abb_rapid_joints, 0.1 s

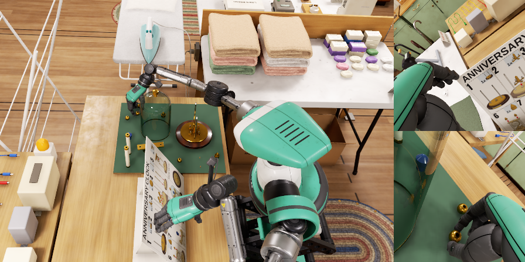R joints 84 57 -53 37 104 -78 -55, 612 -519 25, -8 15 -99, 86 51 0, 7, tips 16 32 125, 15 64 126, 6 43 74, -10 40 66, -21 39 60. L joints 109 61 -40 120 86 -115 51, 436 240 339, 0 0 -100, -100 0 0, 96, tips 15 12 123, 21 -106 124, 4 -106 125, -13 -107 122, -28 -104 102. Torso joints 139. Base. Camera 482 803 1336, -8 -67 -73, -100 4 7
T_ROB_R: MoveAbsJ [83.7,57.1,-52.5,36.7,103.9,-77.7,-55.2], vmax, fine, tool0;
T_ROB_R: g_MoveTo 6.8;
T_ROB_R: Set_thumb [15.5,31.8,124.8];
T_ROB_R: Set_index [15.5,63.8,125.7];
T_ROB_R: Set_middle [6.1,43.4,73.8];
T_ROB_R: Set_ring [-10.2,40.2,65.9];
T_ROB_R: Set_little [-21.5,38.9,59.6];
T_ROB_L: MoveAbsJ [109.3,60.9,-40.1,119.6,85.6,-114.7,50.9], vmax, fine, tool0;
T_ROB_L: g_MoveTo 96.0;
T_ROB_L: Set_thumb [15.0,12.0,123.1];
T_ROB_L: Set_index [21.1,-105.7,124.2];
T_ROB_L: Set_middle [4.0,-106.2,125.3];
T_ROB_L: Set_ring [-12.5,-106.9,121.5];
T_ROB_L: Set_little [-28.1,-104.4,102.2];
Set_torso [139.4];
Set_base [0.0,0.0,0.0];

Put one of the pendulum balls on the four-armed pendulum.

T_ROB_R: MoveAbsJ [83.7,57.0,-52.6,36.6,103.9,-77.7,-55.2], vmax, fine, tool0;
T_ROB_R: g_MoveTo 0.0;
T_ROB_R: Set_thumb [15.5,37.3,123.3];
T_ROB_R: Set_index [15.9,58.8,124.2];
T_ROB_R: Set_middle [5.7,43.5,73.3];
T_ROB_R: Set_ring [-10.2,40.1,64.4];
T_ROB_R: Set_little [-20.7,39.0,59.1];
Set_base [-0.1,-0.1,0.0];
